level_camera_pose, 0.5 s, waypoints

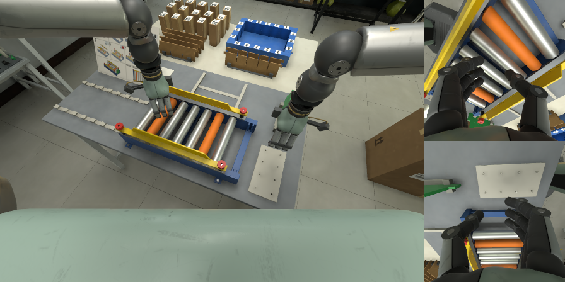R 234 497 300, 0 100 1, -34 1 -94, 39, tips 0 -29 145, 23 27 147, 0 28 147, -23 27 146. L -184 488 425, -2 100 -2, -27 2 96, 39, tips 0 29 145, 23 -27 147, 0 -28 147, -23 -28 147. Base. Head 0 60. Camera 678, 0 87 50, 100 0 0
R559624325500600501466501406039t500500500i500500500m500500500r500500500 L454622356498600498473502596039t500500500i500500500m500500500r500500500 B500500500 E500500

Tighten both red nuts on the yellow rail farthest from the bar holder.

R545623319500600501557501418039 L439622353499600497408500539039
